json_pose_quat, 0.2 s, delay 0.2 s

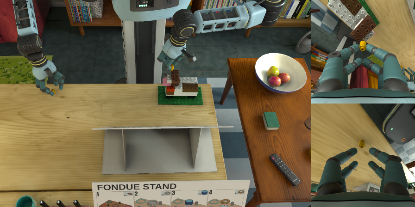R 243 -451 51, 17 12 -98, -55 83 0, 25, tips 19 -21 131, 19 21 131, -19 21 131, -19 -21 131. L 315 11 183, -17 -12 -98, 54 -84 1, 12, tips 19 13 130, 19 -15 131, -19 -9 129, -19 8 129. Base. Camera 1024 -238 1001, -54 16 -83, 23 97 4
{"right": {"position": [0.243, -0.451, 0.051], "rotation": [0.100, -0.286, 0.952, 0.031], "gripper": 0.025, "thumb": [0.019, -0.021, 0.131], "index": [0.019, 0.021, 0.131], "middle": [-0.019, 0.021, 0.131], "ring": [-0.019, -0.021, 0.131]}, "left": {"position": [0.315, 0.011, 0.183], "rotation": [0.034, 0.955, 0.278, -0.097], "gripper": 0.012, "thumb": [0.019, 0.013, 0.130], "index": [0.019, -0.015, 0.131], "middle": [-0.019, -0.009, 0.129], "ring": [-0.019, 0.008, 0.129]}, "base": [0.000, 0.000, 0.000]}

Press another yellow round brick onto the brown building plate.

{"right": {"position": [0.244, -0.451, 0.051]}, "left": {"position": [0.308, 0.022, 0.172], "rotation": [0.028, 0.956, 0.274, -0.101], "gripper": 0.000, "thumb": [0.019, 0.010, 0.129], "index": [0.019, -0.008, 0.129], "ring": [-0.019, 0.009, 0.129]}}
